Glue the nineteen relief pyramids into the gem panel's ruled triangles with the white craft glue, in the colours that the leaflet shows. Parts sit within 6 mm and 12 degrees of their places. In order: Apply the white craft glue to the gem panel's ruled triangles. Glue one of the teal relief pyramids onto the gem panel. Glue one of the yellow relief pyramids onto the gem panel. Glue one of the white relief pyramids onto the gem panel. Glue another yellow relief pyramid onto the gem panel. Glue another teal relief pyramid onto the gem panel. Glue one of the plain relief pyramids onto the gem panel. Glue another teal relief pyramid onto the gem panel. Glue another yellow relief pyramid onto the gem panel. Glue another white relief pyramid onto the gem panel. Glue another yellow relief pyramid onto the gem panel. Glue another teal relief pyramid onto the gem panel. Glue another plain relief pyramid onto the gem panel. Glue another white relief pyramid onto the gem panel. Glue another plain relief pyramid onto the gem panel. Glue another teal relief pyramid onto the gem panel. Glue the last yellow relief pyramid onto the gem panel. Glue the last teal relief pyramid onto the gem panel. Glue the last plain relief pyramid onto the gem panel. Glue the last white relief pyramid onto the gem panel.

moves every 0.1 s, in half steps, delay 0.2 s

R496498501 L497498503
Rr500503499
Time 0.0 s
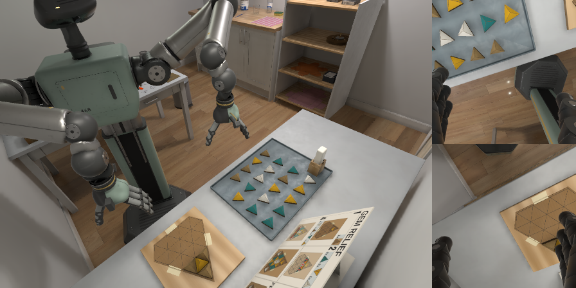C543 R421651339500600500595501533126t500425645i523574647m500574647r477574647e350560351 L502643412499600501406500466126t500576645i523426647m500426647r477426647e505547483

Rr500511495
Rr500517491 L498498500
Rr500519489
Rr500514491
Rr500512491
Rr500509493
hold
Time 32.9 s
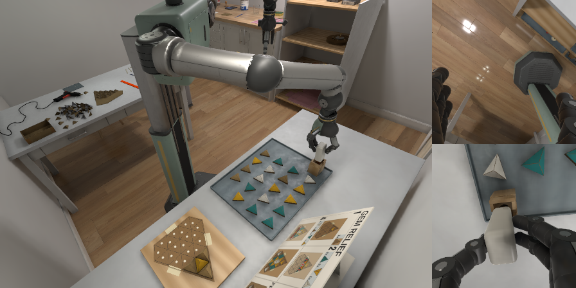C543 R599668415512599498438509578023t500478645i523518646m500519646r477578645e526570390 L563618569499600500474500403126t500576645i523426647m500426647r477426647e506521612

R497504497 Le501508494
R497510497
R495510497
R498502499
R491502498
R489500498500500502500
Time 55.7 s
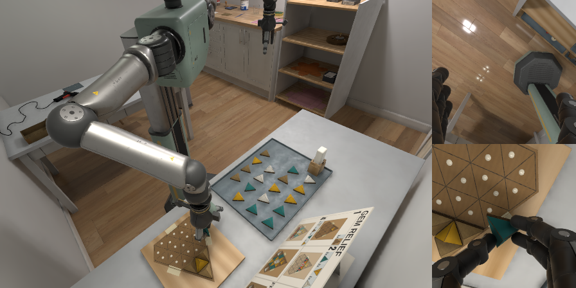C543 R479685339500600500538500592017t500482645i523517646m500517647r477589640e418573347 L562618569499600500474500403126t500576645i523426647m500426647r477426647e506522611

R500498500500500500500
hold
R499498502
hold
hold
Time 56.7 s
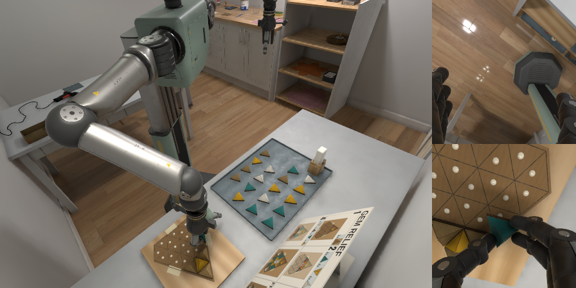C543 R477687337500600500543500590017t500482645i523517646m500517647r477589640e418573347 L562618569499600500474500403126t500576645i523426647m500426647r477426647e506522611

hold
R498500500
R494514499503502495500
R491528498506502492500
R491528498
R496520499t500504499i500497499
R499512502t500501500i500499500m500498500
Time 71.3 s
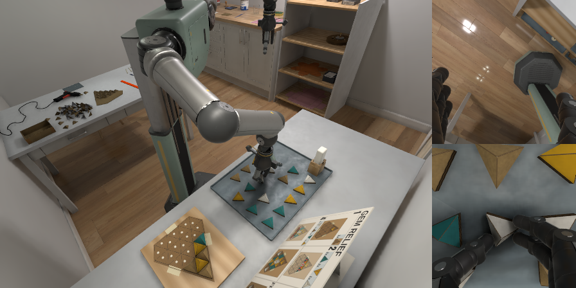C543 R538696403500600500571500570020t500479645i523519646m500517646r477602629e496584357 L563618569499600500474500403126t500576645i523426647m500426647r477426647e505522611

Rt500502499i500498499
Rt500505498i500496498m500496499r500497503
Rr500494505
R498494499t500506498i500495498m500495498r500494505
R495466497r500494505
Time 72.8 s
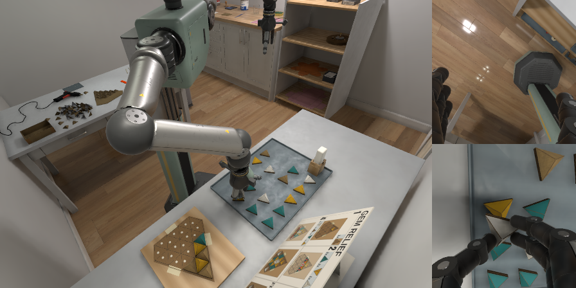C543 R512684375508599513561485578016t500482644i523516646m500515646r477589640e451574342 L562618569499600500474500403126t500576645i523426647m500426647r477426647e505522611

R422496414513488493500
R422496414513490495500
R422496414511490495500e445500517
R422496416511488495500
R425496417511488495500
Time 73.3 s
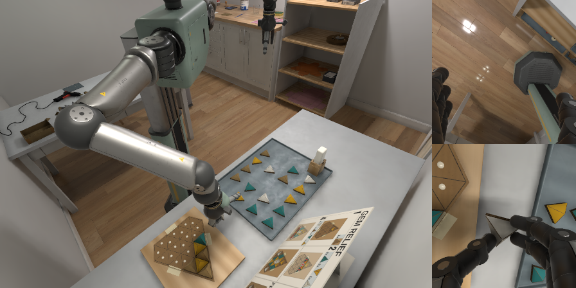C543 R490684352512596526552472581015t500482645i523516646m500515646r477589640e423572345 L562618569499600500474500403126t500576645i523426647m500426647r477426647e506522611

R422496416511488495500
R425500417511490495500
R439512432510492498500
R453522452506494499500
R478516477502496500500
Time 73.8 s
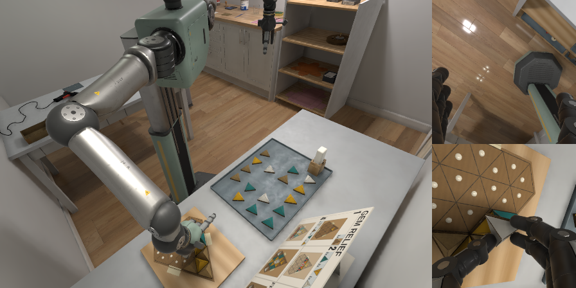C543 R470683329514592538542460582015t500482645i523516646m500515646r477589640e418572347 L562618569499600500474500403126t500576645i523426647m500426647r477426647e506522611

R490504494
hold
hold
hold
hold
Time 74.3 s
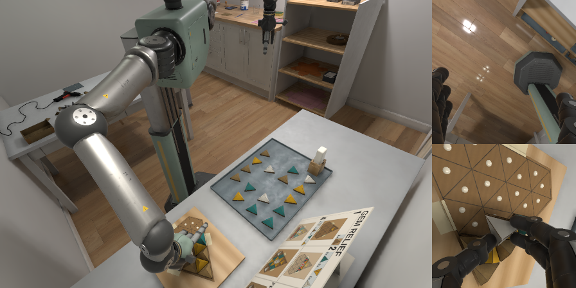C543 R466686324513591540540459582015t500482645i523516646m500515646r477589640e423573345 L563618568499600500474500403126t500576645i523426647m500426647r477426647e506522611

R501498504
R501498506
hold
hold
hold
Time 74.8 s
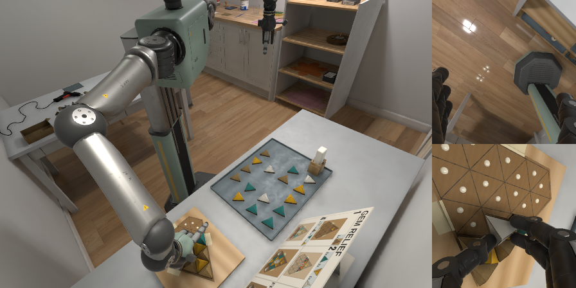C543 R466686325513591540540459582015t500482645i523516646m500515646r477589640e423573346 L563618568499600500474500403126t500576645i523426647m500426647r477426647e506522611

R496516501505502495500
R494532501506506492500
R494530501505504495500
R498520500t500506498i500495499m500494498
R498510500t500502499i500498499m500498499
R499502502t500499500i500501500m500501500
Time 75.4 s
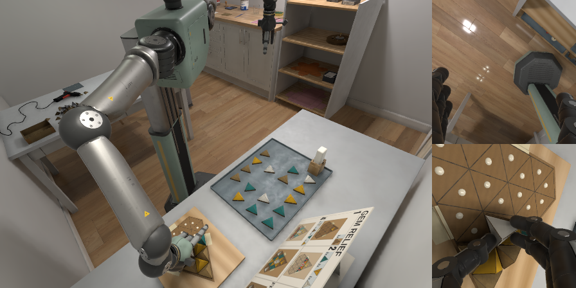C543 R465691325517589543541454579015t500482645i523516646m500515647r477589640e426574345 L562618568499600500474500403126t500576645i523426647m500426647r477426647e506522611

hold
Rt500499500i500501500m500501500
Rt500498500i500501500m500501500
Rt500498500i500502500m500502500
Rt500498500
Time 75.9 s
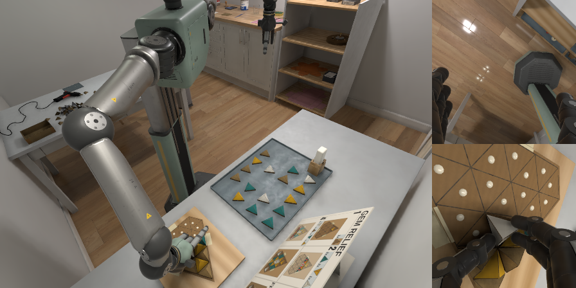C543 R465693325517589543541454579018t500481645i523517646m500516647r477589640e427574345 L562618569499600500474500403126t500576645i523426647m500426647r477426647e506522611

Rt500499500m500503500r500504497
Ri500501500r500506496
Rr500505496
Rr500509493
R496498501t500499500r500509492
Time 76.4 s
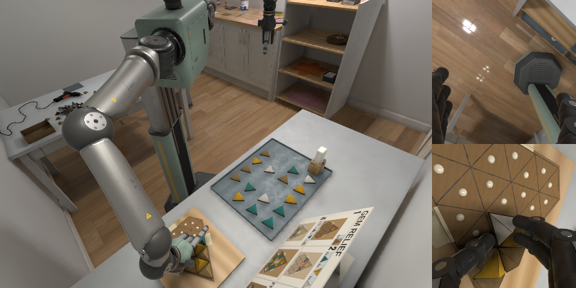C543 R465693325517589543541454579022t500479645i523519647m500519647r477591639e427574345 L562618568499600500474500403126t500576645i523426647m500426647r477426647e506522611

Rr500508493
hold
hold
R500466502t500499500i500501500m500501500
R508440506498500500500
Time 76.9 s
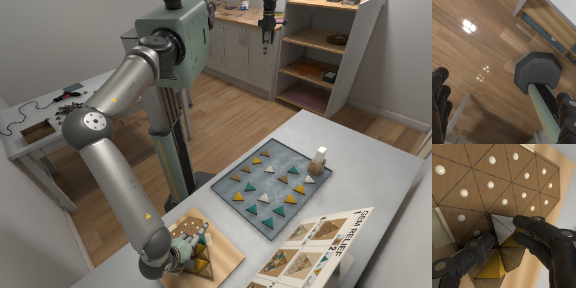C543 R465693325517589543540454579024t500478645i523520647m500520647r477601630e427574345 L562618568499600500474500403126t500576645i523426647m500426647r477426647e506522611

R538448522494498501500
R569474539491498504500i500501500
R590490548489498505500
R597498553487498505500
R597502551487498505500
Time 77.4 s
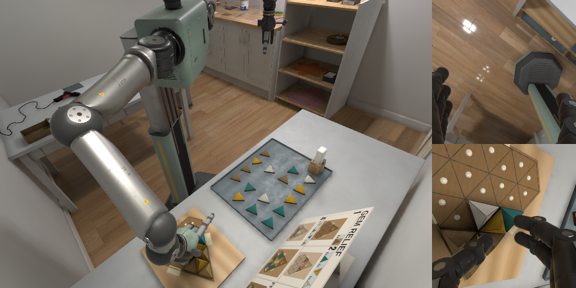C543 R473684329516591539541458581025t500478645i523520647m500521647r477602629e422572346 L562618569499600500474500403126t500576645i523426647m500426647r477426647e506522611

R597502551487496505500
R593500552486496503500
R593500554486498503500
R593502552486498503500
R595502551487498505500
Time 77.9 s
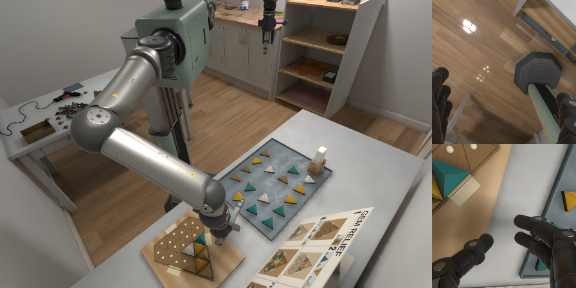C543 R499684342510596528540471587025t500478645i523521647m500521647r477602629e434573343 L563618568499600500474500403126t500576645i523426647m500426647r477426647e506522611

R595502551487498505500e601504500
R595502551486498503500e607500507
R595500551486496503500
R590502550486498503500
R593504552486498503500
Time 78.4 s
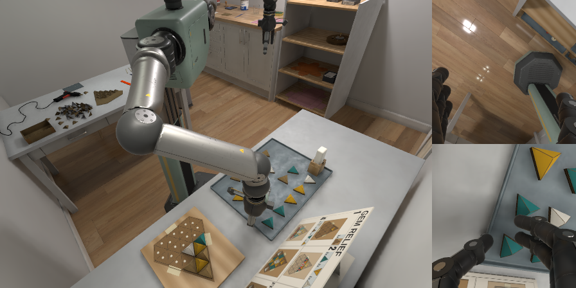C543 R526685355505599515539484591025t500478645i523521647m500521647r477602629e459575343 L563618569499600500474500403126t500576645i523426647m500426647r477426647e506522611

R592504550486498503500
R595504551488498503500
R592506550490498502500
R576508543492498502500e594508558
R562508535
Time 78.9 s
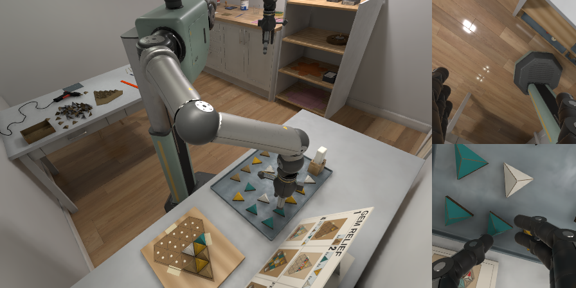C543 R552687368501600504538496593025t500478645i523521647m500521647r477602629e488578352 L563618569499600500474500403126t500576645i523426647m500426647r477426647e506522611

R533502519
hold
hold
R497498497500500500500
hold
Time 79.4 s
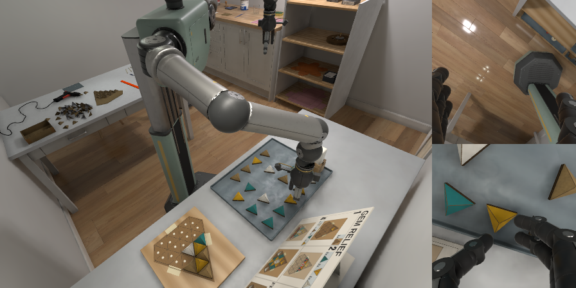C543 R566689376500600500537500593025t500478645i523521647m500521647r477602629e502580361 L563618569499600500474500403126t500576645i523426647m500426647r477426647e505522611

hold
R498500500
hold
R496500499
R495500497
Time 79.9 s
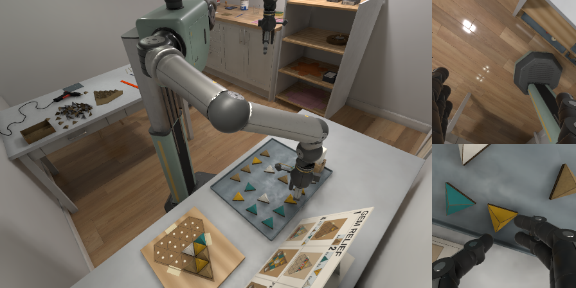C543 R566689375500600500537500593025t500478645i523521647m500521647r477602629e503580362 L563618569499600500474500403126t500576645i523426647m500426647r477426647e505522611

hold
hold
hold
R494514501
R492530502498498500500
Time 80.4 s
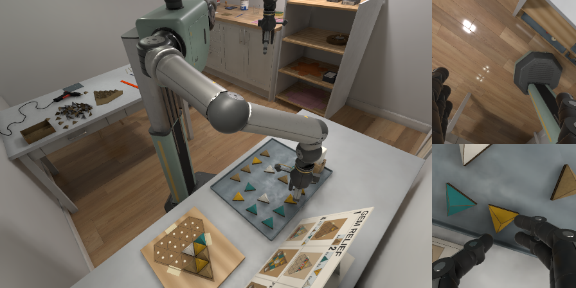C543 R565689375500600500537500593025t500478645i523521647m500521647r477602629e503580362 L563618569499600500474500403126t500576645i523426647m500426647r477426647e505522611

R494536499
R496530499
R496516501
hold
hold
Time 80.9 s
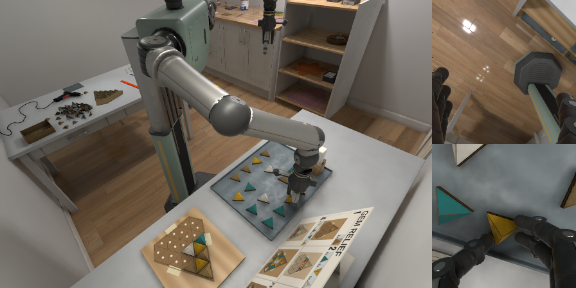C543 R564696375499600499536501593025t500478645i523521647m500521647r477602629e504584363 L563618569499600500474500403126t500576645i523426647m500426647r477426647e505522611

Rt500501500i500498500m500498500
Rt500504500i500495500m500495500
Rm500495500
Rt500504500i500495500m500495500
Rt500502500i500496500
Rt500502499i500498499m500497499r500499501
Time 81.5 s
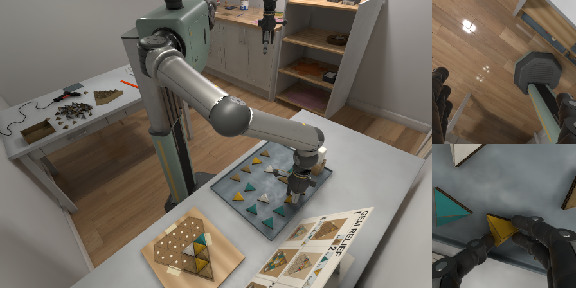C543 R564696375500600499536501593019t500480645i523517647m500517647r477602629e504584363 L563618569499600500474500403126t500576645i523426647m500426647r477426647e505522611

R498494499t500505498i500497498m500496498r500496503
R496468499r500495505
R491444496502502500500t500506499i500496499m500496499r500494505
R462446480506510499500r500494505
R433462463508520498500t500505499r500496503
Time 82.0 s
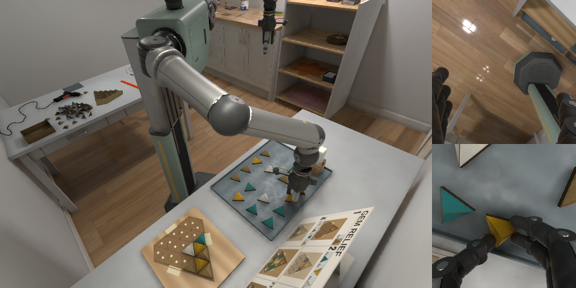C543 R564692375500600499536501593017t500481644i523516646m500516646r477599632e503583362 L563618569499600500474500403126t500576645i523426647m500426647r477426647e505522611

R412480449510526498500m500495498
R407490446511528495500e401486448
R405496447511528495500e395490455
R408496450511528495500
R405498449509528496500
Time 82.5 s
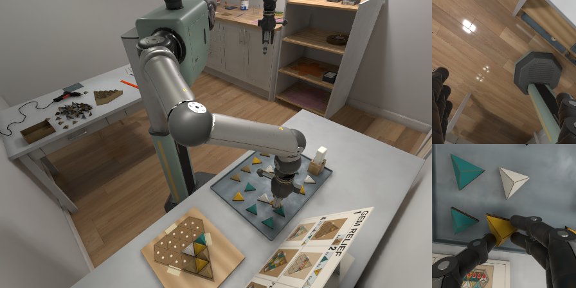C543 R545685364504600507555492583016t500482645i523516647m500516647r477592638e481577349 L562618569499600500474500403126t500576645i523426647m500426647r477426647e505522611

R405496447509528494500
R405496449509528494500
R403496447509530494500
R405496449508528492500
R405496449508528492500
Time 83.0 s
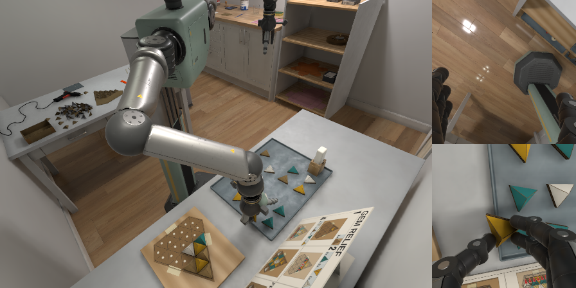C543 R519684350512598513574482565016t500482645i523516647m500516647r477592638e450575342 L562618569499600500474500403126t500576645i523426647m500426647r477426647e506522611

R406496451508528492500
R408494452508528490500e407488522
R403496449506528490500e409490530
R406496451506528490500e417492532
R406496451506528490500
